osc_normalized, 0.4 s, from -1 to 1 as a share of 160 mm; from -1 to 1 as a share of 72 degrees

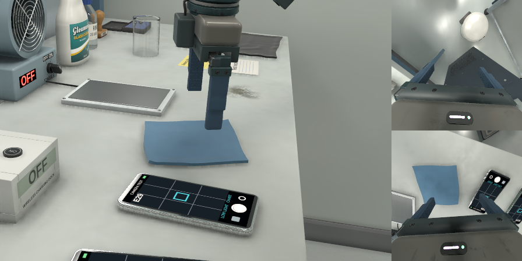R 418 -582 102, -3 -7 -100, 40 91 -7, 110. L 724 239 95, 0 0 -100, 0 100 0, 110. Camera 771 -126 314, -55 -73 -41, -81 58 7

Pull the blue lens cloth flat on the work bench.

[-0.005, 0.002, -0.054, -0.002, 0.004, -0.028, -1.00, 0.000, -0.001, 0.000, 0.000, 0.000, 0.000, -1.00]
